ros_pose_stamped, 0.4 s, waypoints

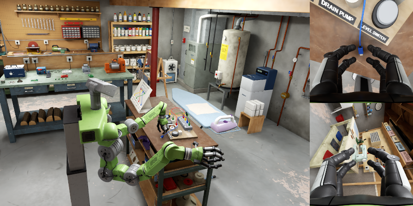R 579 -537 392, 90 -41 -11, 0 -24 97, 30, tips 18 -23 147, 18 23 147, -18 23 147, -18 -23 147. L 624 322 68, 13 6 -99, 35 -94 -1, 27, tips 19 22 147, 18 -21 147, -18 -21 146, -18 21 146. Base. Camera -67 -1307 1091, 32 86 -39, 94 -33 4
right_pose: {position: {x: 0.5790, y: -0.5369, z: 0.3920}, orientation: {x: 0.667, y: 0.330, z: 0.421, w: 0.519}}
right_gripper: {position: 0.0300}
right_thumb: {thumb_x: 0.0183, thumb_y: -0.0232, thumb_z: 0.1467}
right_index: {index_x: 0.0184, index_y: 0.0228, index_z: 0.1467}
right_middle: {middle_x: -0.0184, middle_y: 0.0230, middle_z: 0.1468}
right_ring: {ring_x: -0.0184, ring_y: -0.0227, ring_z: 0.1468}
left_pose: {position: {x: 0.6239, y: 0.3217, z: 0.0680}, orientation: {x: -0.982, y: -0.175, z: -0.067, w: 0.020}}
left_gripper: {position: 0.0267}
left_thumb: {thumb_x: 0.0185, thumb_y: 0.0216, thumb_z: 0.1465}
left_index: {index_x: 0.0184, index_y: -0.0211, index_z: 0.1465}
left_middle: {middle_x: -0.0184, middle_y: -0.0213, middle_z: 0.1463}
left_ring: {ring_x: -0.0184, ring_y: 0.0211, ring_z: 0.1463}
base: {forward: 0.0000, left: 0.0000, turn_left: 0.000}

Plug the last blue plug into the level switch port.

right_pose: {position: {x: 0.5791, y: -0.5370, z: 0.3920}, orientation: {x: 0.667, y: 0.330, z: 0.421, w: 0.519}}
left_pose: {position: {x: 0.6304, y: 0.3290, z: 0.0196}, orientation: {x: -0.963, y: -0.238, z: -0.119, w: 0.038}}
left_gripper: {position: 0.0275}
left_thumb: {thumb_x: 0.0185, thumb_y: 0.0219, thumb_z: 0.1466}
left_index: {index_x: 0.0184, index_y: -0.0216, index_z: 0.1467}
left_middle: {middle_x: -0.0184, middle_y: -0.0217, middle_z: 0.1464}
left_ring: {ring_x: -0.0184, ring_y: 0.0216, ring_z: 0.1464}
